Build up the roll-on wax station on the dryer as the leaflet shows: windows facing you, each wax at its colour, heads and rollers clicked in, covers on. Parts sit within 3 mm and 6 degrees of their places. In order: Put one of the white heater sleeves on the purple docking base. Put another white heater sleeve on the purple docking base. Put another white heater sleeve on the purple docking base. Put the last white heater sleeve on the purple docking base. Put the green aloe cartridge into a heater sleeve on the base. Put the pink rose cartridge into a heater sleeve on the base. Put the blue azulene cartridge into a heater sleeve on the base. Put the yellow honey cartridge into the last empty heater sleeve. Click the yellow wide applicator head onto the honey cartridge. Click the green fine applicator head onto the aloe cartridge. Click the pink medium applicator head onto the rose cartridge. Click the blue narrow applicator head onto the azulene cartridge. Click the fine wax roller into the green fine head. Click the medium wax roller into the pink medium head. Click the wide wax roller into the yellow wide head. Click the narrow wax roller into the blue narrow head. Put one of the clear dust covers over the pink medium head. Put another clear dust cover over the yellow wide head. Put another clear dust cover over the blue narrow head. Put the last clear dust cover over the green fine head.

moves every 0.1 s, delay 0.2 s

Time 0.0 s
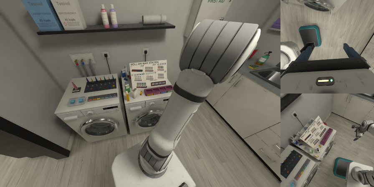C545 R594617364499600500589501546110e537519301

hold
R500497500
R500490500e500491500
R500481500e500482500
R500477500e500478500
R500480500e500479500
R500485500e501482501
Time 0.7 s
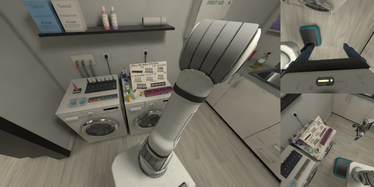C545 R594616364499600500589501546110e537520301

R500493500e501490501
hold
hold
hold
hold
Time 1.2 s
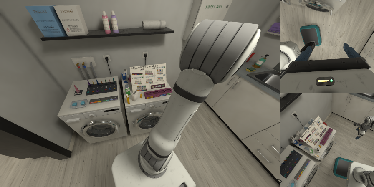C545 R594617364499600500589501546110e537519301

hold
B500500495
B501500487
B501500476
B501500463
R501500499 B502500451
B503500439
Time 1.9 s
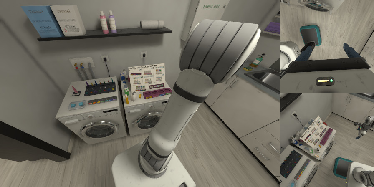C545 R594617364499600500589501546110e537519301

B504500429
B503500418
R501500499 B504500408
B504499401
R501500501 B504499393
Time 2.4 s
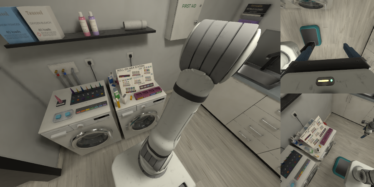C545 R594616364499600500589501546110e538519302

B504500388
B505499381
R501500500500501500500 B506498380
B504501381
B503502382
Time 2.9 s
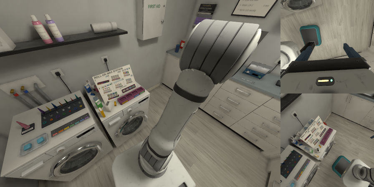C545 R594616364499600500589501546110e537519301

B505497388
R501503505 B506497393
R501504507 B502503405
B502503407
B504498418
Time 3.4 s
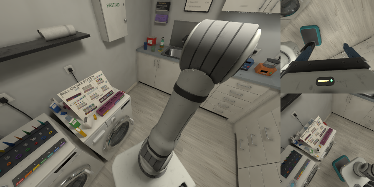C546 R594618363499600499589502545110e536519299

B503500425
R499501501 B501503435
B502501441
B502499450
B501501460
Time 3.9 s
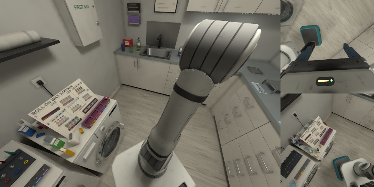C545 R594616364499600500589500545110e538519303

R499499498500499500500 B500502470
R498497497
B504501494
B509501508
B514502524
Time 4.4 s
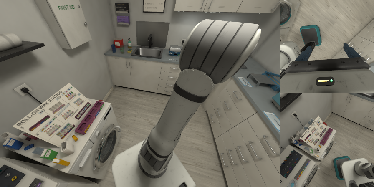C545 R594616364499600500589501546110e537519301

R498500501 B519502541
B524502555
B529502566
B533502576
R500500500 B536503587
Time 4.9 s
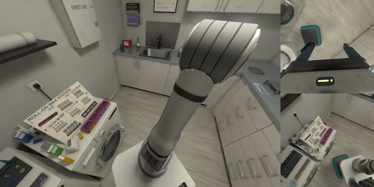C545 R594616364499600500589501546110e538519301

B539503593
B538502600
R502500500 B539503606
B542507604
B541506603
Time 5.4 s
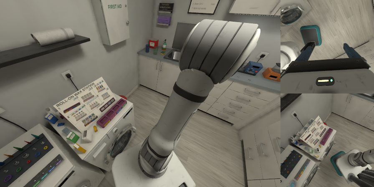C545 R593617364499600500589501546110e539519299

B535501594
B535505587
R502500498 B537511564
R488498503 B530505549
B524503543
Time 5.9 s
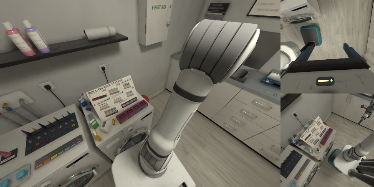C545 R593617365498600500589502546110e538519300

R510502496 B519507529
B513509519
B506508516
R507501498
R504500497
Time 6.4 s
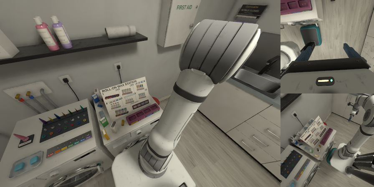C545 R594616364500600499589501546110e539519300

hold
hold
hold
hold
hold
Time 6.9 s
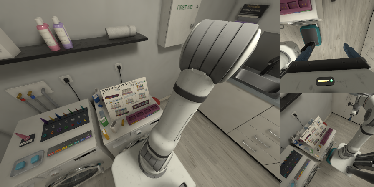C545 R594617364499600500589501546110e537519301

hold
R500500501
hold
R499501502500500500460 B500500500
R494504509499500500460
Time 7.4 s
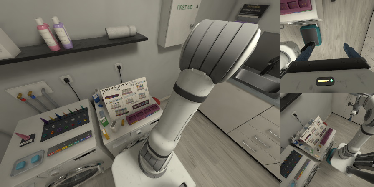C545 R594617364499600500589501546110e537519301

R488509519499500500460
R481514531499499500460
R476517538498499500462
R473519541498499500500
R473519542498499500500
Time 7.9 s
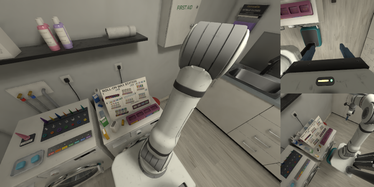C545 R586622376499600497588502547076e539521309

R473519541498499500500
R473519541498499500500
R473519542
R474518542499499500500
R474518541498499500500
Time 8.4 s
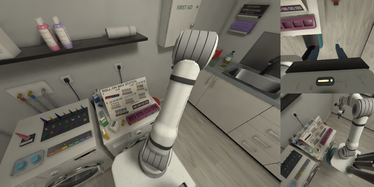C545 R573631396500600493588504548056e540527324

R473519541498499500500
R473519541498499500500
R473519541
R473519541499499500500
R473518540498499500500
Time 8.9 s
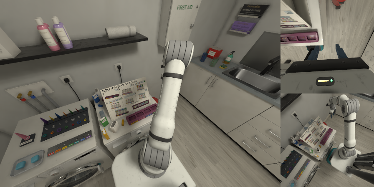C545 R557643421501599488587505550056e537541347

R472518540498499500500
R471519540499499500500
R470519539499499500500
R469518538499499500500
R467518536500499499500
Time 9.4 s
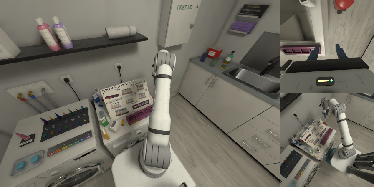C545 R543652440501599485586507551056e532556362

R465518533500499499500
R462517528501499499500
R460516524502498498500
R459514519502498497500
R460513516502499497500
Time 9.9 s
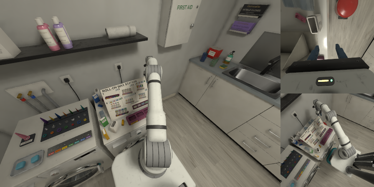C545 R524662458504599484585505553056e523579376

R468511512502500498500
R478508507502500499500
R489503503
hold
hold
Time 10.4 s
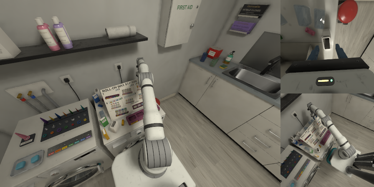C545 R507667465508599487584500554056e511595380

R501502500
R501511499500499500500
R502522498500498499500
R502526497
R502524497
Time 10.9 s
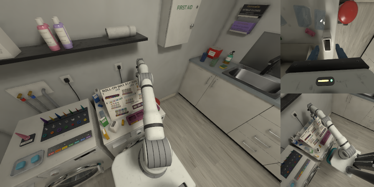C545 R507671464508599487584500555056e511596381

R501515498
R501506499500500500460
R500501500500500500460
R500500500500500500460
R500499500500500500460
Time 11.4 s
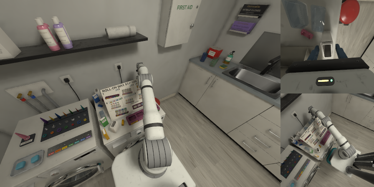C545 R507679463509599487583499556053e511598381

R500499499500500500461
hold
R500498500
R499489502
R500479502500500501500
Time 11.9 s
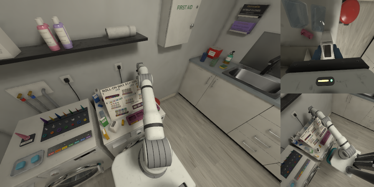C545 R507679463509599487583500555038e511598381

R509475499500502502500
R520476495499506503500
R532480486498513503500
R538484477497520502500
R540488468498526501500
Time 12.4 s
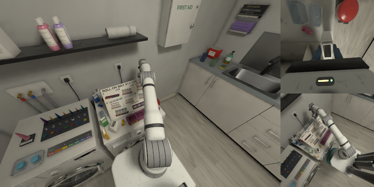C545 R513669462505599486587503550038e514593380

R539492463499529500500
R535493458499530498500
R529494455499530498500
R523495452499529497500
R517496449500529497500
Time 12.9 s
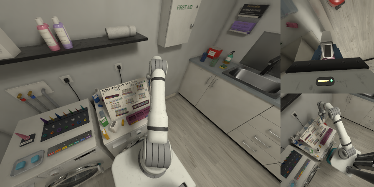C545 R534664441496599484600503495038e529564368

R511497447500529497500
R505498446500529498500
R499501447500531499500
R494504448500531500500
R492507451500530501500
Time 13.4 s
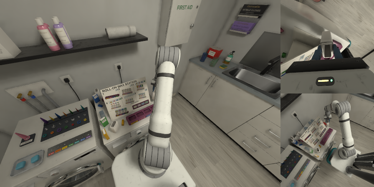C545 R540663415493599487585499448038e532547354

R491508457500527501500
R493508468500520501500
R495506478500513500500
R497503489500507500500
hold
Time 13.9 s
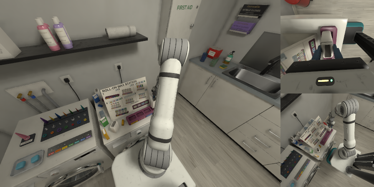C545 R536667392487599492550500413038e532535341

hold
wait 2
R501500500
R502501500499500500500
R502503500
R501504500
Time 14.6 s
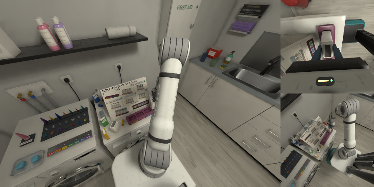C545 R536668391487599493548500412038e532535341

R500505499
R499505499
R500504500
R500503500
R500505500
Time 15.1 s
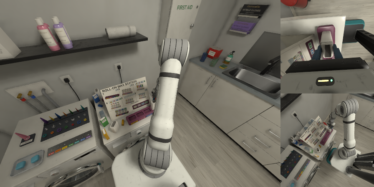C545 R536670391487599492548499412038e533537343

R500509500
R500507500
hold
hold
R500500500500500500513
